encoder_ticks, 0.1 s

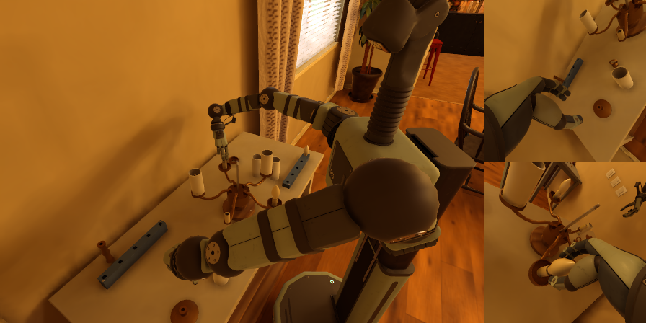R joints 100 43 10 40 -60 -83 -82, 498 -404 966, 0 0 -100, -23 97 0, 39, tips 13 13 104, 20 65 106, 5 65 106, -8 34 55. L joints 151 28 1 104 -7 -26 -58, 524 239 1090, -1 1 -100, -71 71 2, 42, tips 13 -12 104, 20 -66 106, 5 -67 106, -8 -34 55. Torso joints 793. Base. Camera 380 552 1642, 3 -80 -60, -100 -2 -2
3187,2537,2166,2505,1370,1099,1112,39,13,13,104,20,65,106,5,65,106,-8,34,55,3761,2367,2065,3231,1964,1757,1387,42,13,-12,104,20,-66,106,5,-67,106,-8,-34,55,793,0,0,2048

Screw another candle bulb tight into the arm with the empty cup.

3117,2498,2287,2406,1468,900,890,40,12,13,105,20,65,106,5,65,106,-8,34,55,3760,2367,2065,3230,1964,1756,1387,42,13,-12,104,20,-66,106,5,-67,106,-8,-34,56,793,0,0,2048
